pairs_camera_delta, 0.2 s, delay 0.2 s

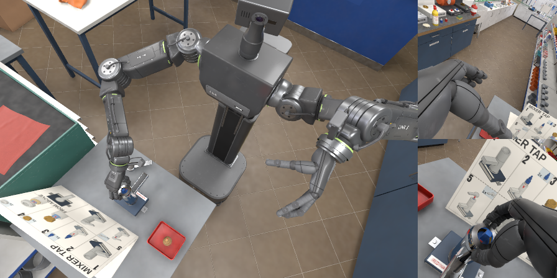R -325 198 868, 5 54 84, -47 75 -46, 42, tips 12 13 104, 19 68 105, 5 67 105, -9 36 47, -18 35 42. L 133 95 445, -90 24 37, -15 -95 26, 81, tips 13 10 103, 18 -89 104, 3 -89 105, -11 -90 102, -24 -88 86. Base. Camera 1049, 11 -47 -88

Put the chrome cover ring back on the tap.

R: position x=-2 y=+6 z=+11 grip=-15 thumb thumb_x=+5 thumb_y=+45 thumb_z=-20 index index_x=-2 index_y=-25 index_z=-6 middle middle_x=+0 middle_y=-23 middle_z=-8 ring ring_x=+0 ring_y=-1 ring_z=+0 little little_x=+0 little_y=+0 little_z=+0 | L: position x=+0 y=+0 z=+0 rotation rx=+0.0 ry=+0.1 rz=+0.0 | base forward=+0 left=+0 turn_left=+0.0
